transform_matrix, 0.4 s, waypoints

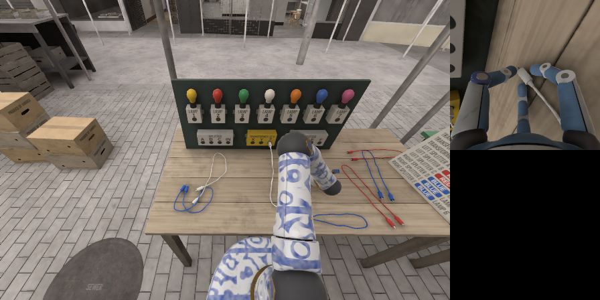R 587 -307 16, 75 -14 -65, -63 13 -76, 31, tips 0 -25 147, 21 6 145, -22 7 145. Base. Head 0 46. Camera 19 152 775, 70 0 -72, 0 -100 0
matrix: -0.188 -0.634 0.750 0.587 -0.982 0.125 -0.140 -0.307 -0.005 -0.763 -0.647 0.016; gripper: 0.031; thumb: 0.000 -0.025 0.147; index: 0.021 0.006 0.145; middle: -0.022 0.007 0.145
base: 0.000 0.000 0.000
head: 0.001 0.799

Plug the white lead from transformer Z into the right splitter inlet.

matrix: -0.188 -0.637 0.748 0.589 -0.982 0.127 -0.139 -0.307 -0.006 -0.761 -0.649 0.011; gripper: 0.018; thumb: 0.000 -0.016 0.147; index: 0.015 0.008 0.146; middle: -0.014 0.008 0.146
